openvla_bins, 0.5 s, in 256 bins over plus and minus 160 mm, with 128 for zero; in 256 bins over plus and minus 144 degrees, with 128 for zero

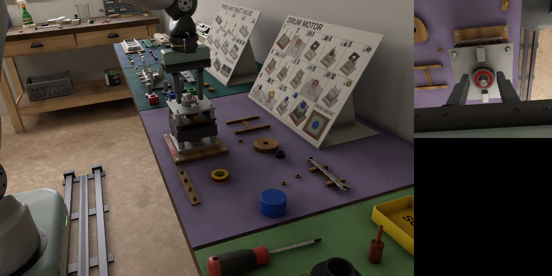R -44 -105 859, 7 89 46, -95 20 -24, 45. Camera 442, -7 -89 -46

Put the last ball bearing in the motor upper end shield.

127 117 122 128 128 128 105
